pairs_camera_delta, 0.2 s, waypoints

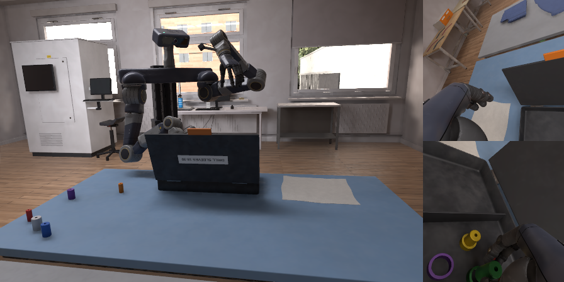R -102 134 1319, 3 98 21, 59 15 -79, 16, tips 16 30 124, 24 61 125, 6 62 125, -10 43 55, -22 42 51. L 74 -247 1255, 3 98 21, -41 -18 89, 96, tips 15 12 123, 21 -106 124, 4 -106 125, -13 -107 122, -28 -104 102. Base. Camera 470, -3 -98 -21

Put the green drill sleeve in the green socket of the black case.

R: position x=-1 y=+4 z=+1 rotation rx=+0.0 ry=+0.0 rz=-0.1 grip=-15 thumb thumb_x=+1 thumb_y=+14 thumb_z=-4 index index_x=-2 index_y=-8 index_z=-3 middle middle_x=+0 middle_y=-7 middle_z=-3 ring ring_x=+0 ring_y=+0 ring_z=+0 little little_x=+0 little_y=+0 little_z=+0 | L: position x=+0 y=+0 z=+0 rotation rx=+0.0 ry=+0.0 rz=-0.1 | base forward=+0 left=+0 turn_left=+0.0
